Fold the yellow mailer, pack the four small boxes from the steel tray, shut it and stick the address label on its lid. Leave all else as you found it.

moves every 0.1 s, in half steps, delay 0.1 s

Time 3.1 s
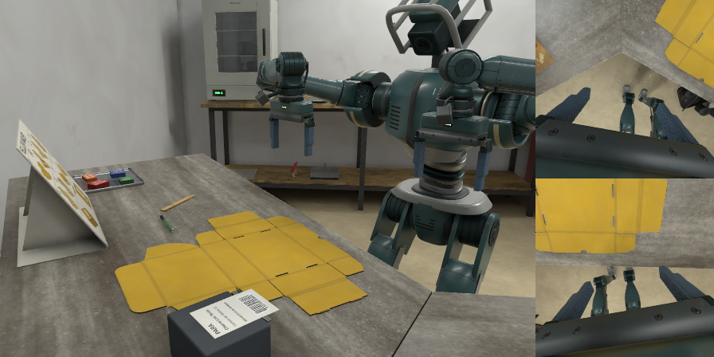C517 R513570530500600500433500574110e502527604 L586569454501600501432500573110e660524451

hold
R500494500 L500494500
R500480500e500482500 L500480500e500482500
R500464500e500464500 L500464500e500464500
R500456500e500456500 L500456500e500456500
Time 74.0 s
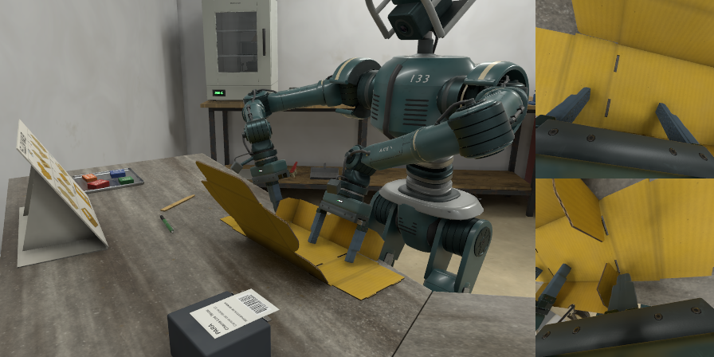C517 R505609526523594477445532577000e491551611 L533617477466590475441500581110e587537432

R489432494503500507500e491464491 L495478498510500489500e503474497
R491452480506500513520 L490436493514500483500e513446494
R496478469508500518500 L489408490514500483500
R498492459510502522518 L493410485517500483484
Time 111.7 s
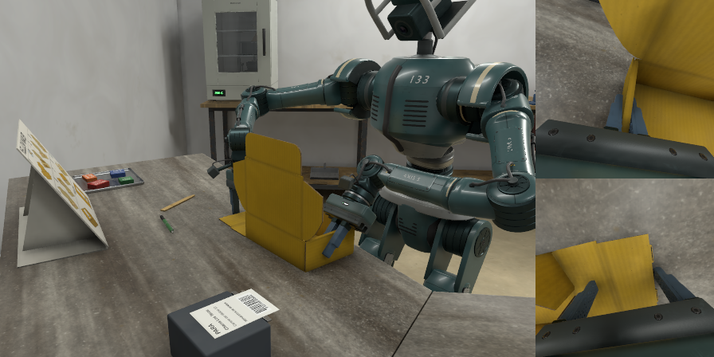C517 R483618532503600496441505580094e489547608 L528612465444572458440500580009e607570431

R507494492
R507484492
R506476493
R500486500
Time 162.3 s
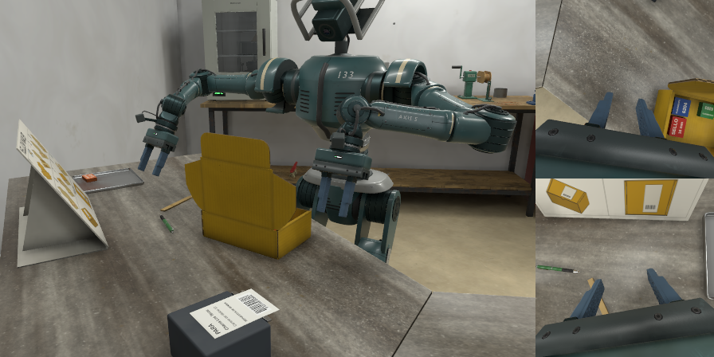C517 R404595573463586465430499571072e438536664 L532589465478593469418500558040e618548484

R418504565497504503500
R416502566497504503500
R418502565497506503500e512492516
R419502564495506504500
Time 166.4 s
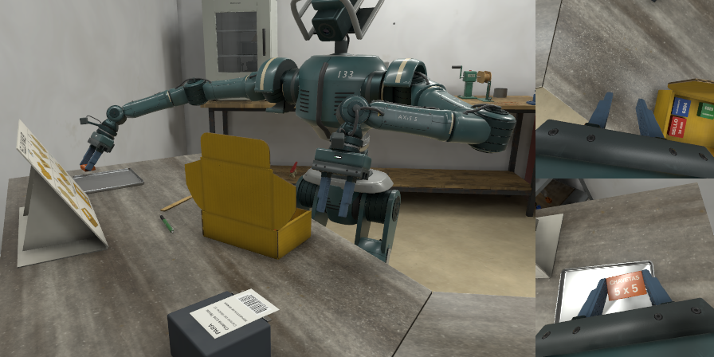C517 R336606627451579463440500580057e435544657 L532589465478593469418500558040e618548484

R529446478500498500500
R553456462502496499500
R575482443503494497500
R584498434503494497500
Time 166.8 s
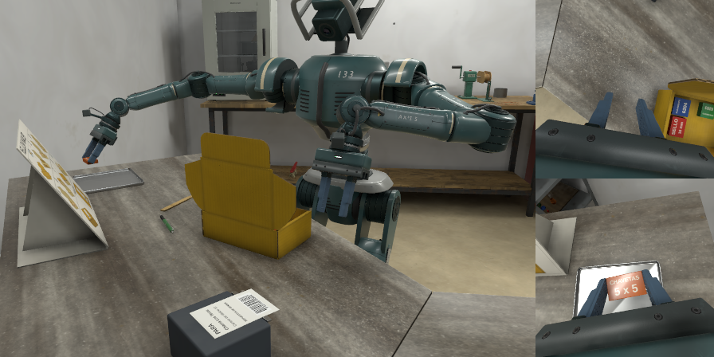C517 R342598622451579463439499579057e439537664 L532589465478593469418500557040e618548484

R586498434502494495500e520478528
R586498434502494495500
R584498434503496497500
R583498433505494496500
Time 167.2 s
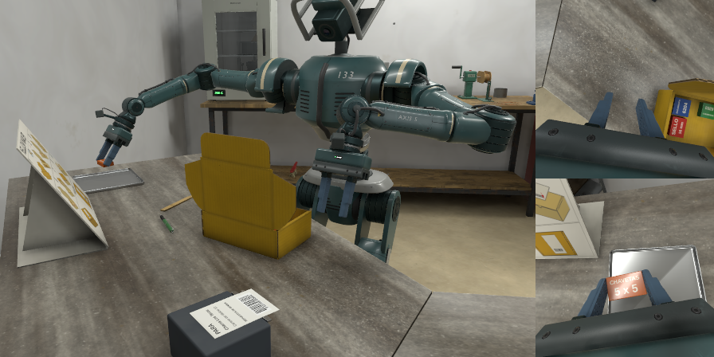C517 R360597608455581463436499577057e443531671 L532589465479593469418500557040e618548484

R583496433503494497500
R584496434503494497500
R584498434503494497500
R582498435503496497500
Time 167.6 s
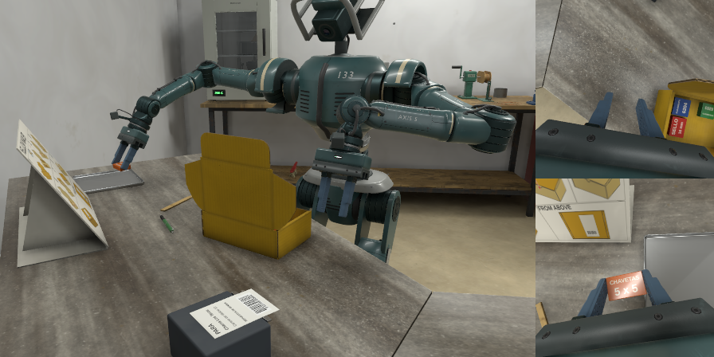C517 R379597593458583463433498574057e444529672 L532589465478593469418500557040e618548484

R584498434503496497500
R582496435503494497500
R582496435503494497500
R582496433503494497500
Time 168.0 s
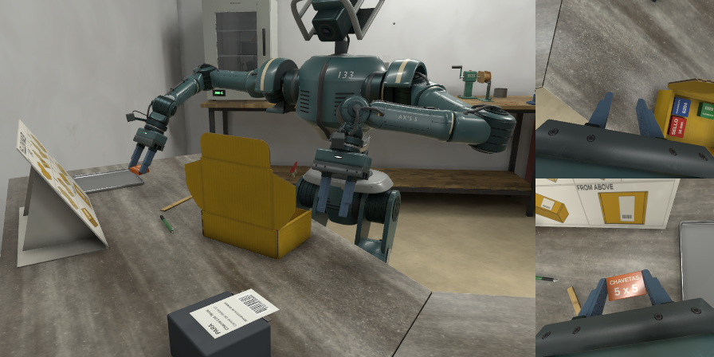C517 R397596579461585464430499571057e441532668 L532589465478593469418500557040e618548484

R582496433503494497500
R581496436503494497500
R582496435503494497500e471540438
R582496435503496497500
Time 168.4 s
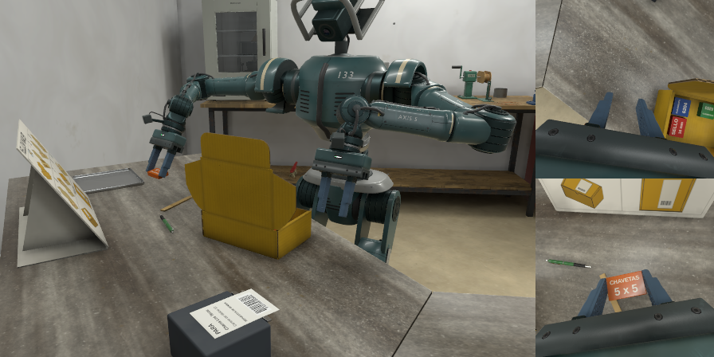C517 R415595564465586464427499568057e436541659 L532589465479593469418500557040e618548484

R581496436503494497500
R582498435503494497500
R582496433504494498500
R581498432503494497500
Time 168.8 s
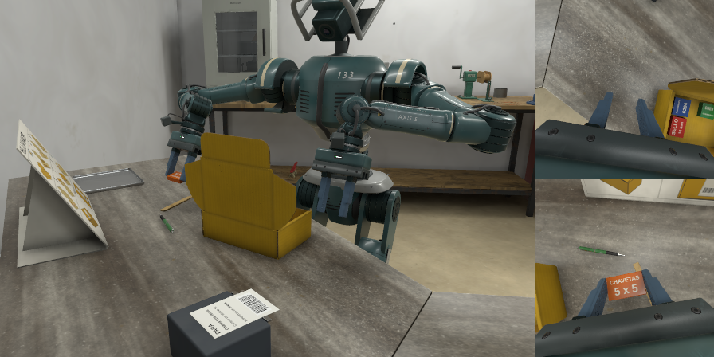C517 R433594550469588465424499565057e430550642 L532589465479593469418500557040e618548484

R577500429503494497500
R577500429505492496500
R577500429505492496500
R577502429503492497500e522514395
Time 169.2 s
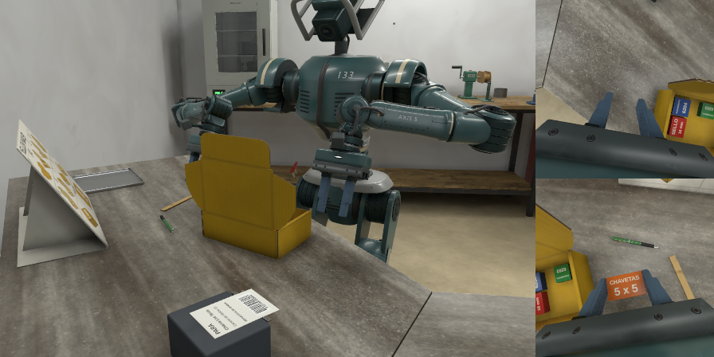C517 R451594534473590466421499562057e431559618 L532589465479593469418500557040e618548484

R576504431503494497500e527508401
R581508438
R584516443
R576526449
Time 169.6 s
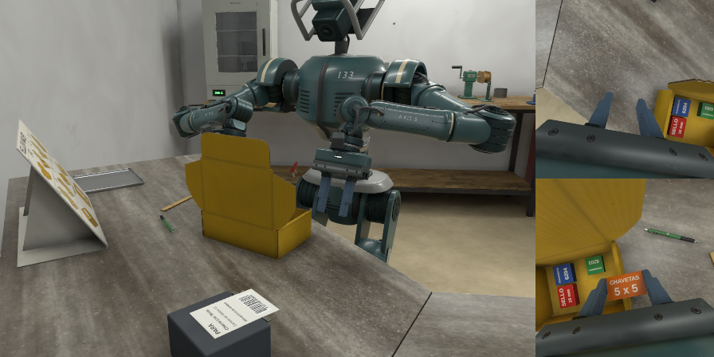C517 R469595519476591467419500559057e437562595 L532589465479593469418500557040e618548484

R558538453
R526564461
R496584469
R488576484e507524510
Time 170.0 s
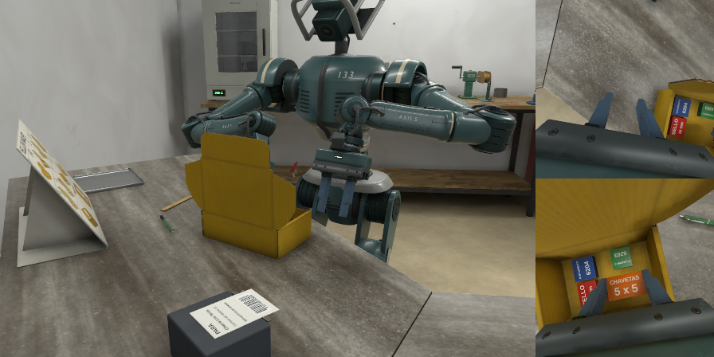C517 R481605509476591467419499559057e446567583 L532589465478593469418500557040e618548484

R494554496499498498512e501514511
R498528501
R498508501500500500500
hold
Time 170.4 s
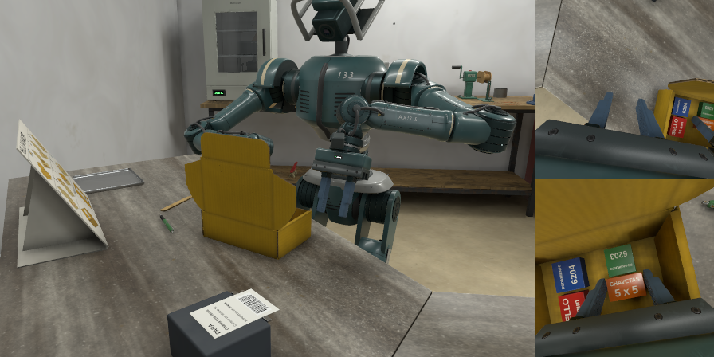C517 R480617507477591467418500558066e447571585 L532589465478593469418500558040e618548484

R498494501
R503462505
R507436510
R506452508
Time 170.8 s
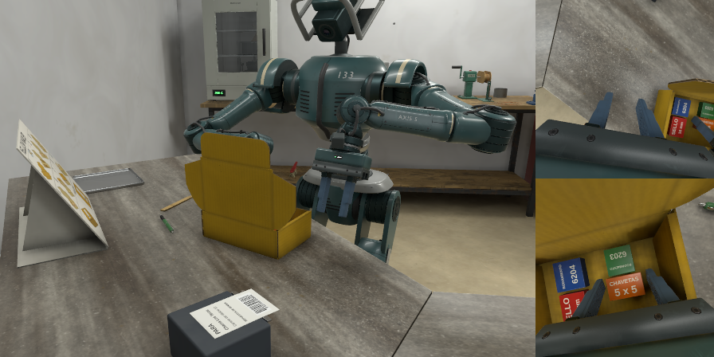C517 R480614507476591467418500558069e447570585 L532589465478593469418500558040e618548484

R501484502
hold
hold
R508464512
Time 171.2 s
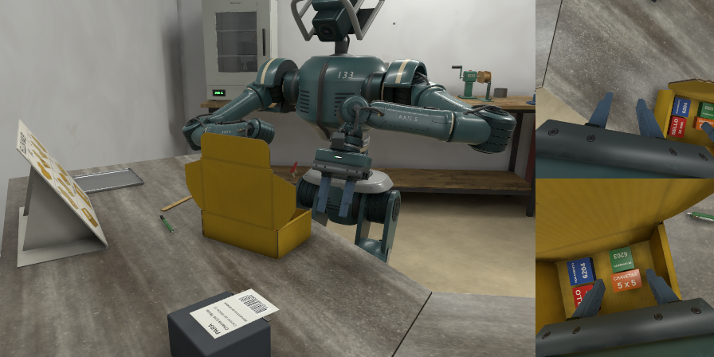C517 R480607508477591467419500558069e446568584 L532589465478593469418500557040e618548484

R511432524
R492426530499500498500
R469440532497498493493
R461460529492494484500e459484563
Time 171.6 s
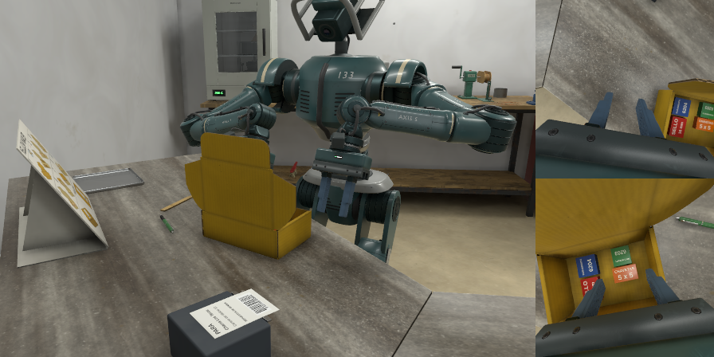C517 R481596512477591467419501558069e444564584 L532589465478593469418500557040e618548484

R465480525491490476492
R467486524489488472500
R468488526487488471495
R468486526487488471500
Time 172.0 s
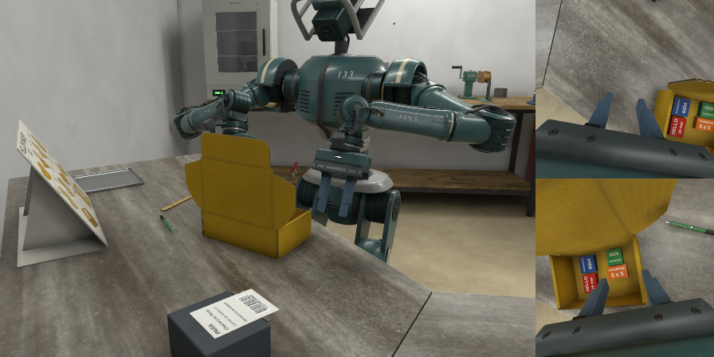C517 R473590518495591459417518552056e436563600 L532589465478593469418500558040e618548484

R469486523487488471494
R467484524487490471500
R467484524488490470494 L500500500502498499500
R467484524488488470500 L498498501513490500500
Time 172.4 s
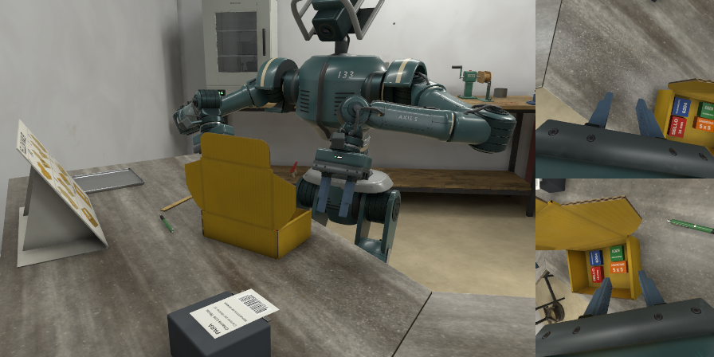C517 R465586524518585450419542542045e432563619 L532589465478593469418500558040e618548484

R467484524487488471494 L496498500524482504500
R467484524487490473500 L495498498529480506500
R467484524489492472500 L497498499531480505500
R473488508501500473500 L496498500530480504500
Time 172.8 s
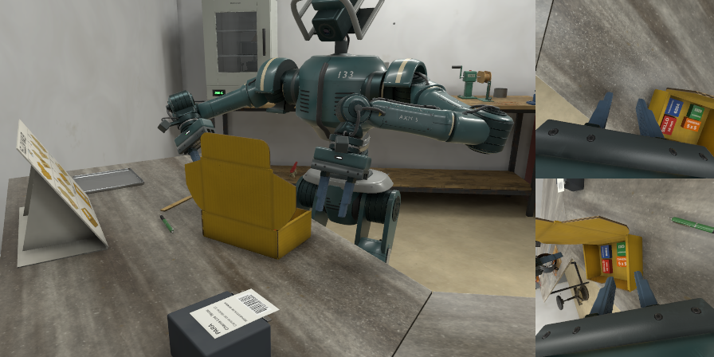C517 R458583529540573445428562530033e432562632 L531588465479596481413490547040e616549483

R481496491514510474500 L496498500530480504500
R486500484520516473500 L495496498531478505500
R488500484522518472500 L496496500531478505500
R486498484521518475500 L494496501530480504500
